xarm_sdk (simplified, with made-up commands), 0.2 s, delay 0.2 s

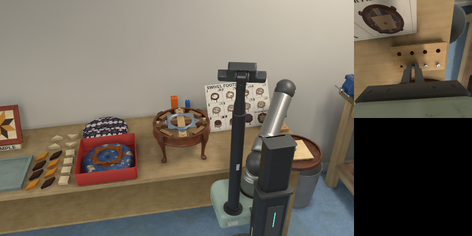R 525 -309 43, 0 1 -100, -3 -100 -1, 8. Base. Camera -1092 526 1224, 84 -11 -53, -16 -99 -5
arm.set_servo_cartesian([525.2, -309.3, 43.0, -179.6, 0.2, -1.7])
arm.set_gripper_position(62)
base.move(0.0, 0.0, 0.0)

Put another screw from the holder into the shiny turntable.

arm.set_servo_cartesian([524.4, -304.6, 76.6, -179.6, 0.2, -1.7])
arm.set_gripper_position(0)
base.move(0.0, 0.1, 0.0)
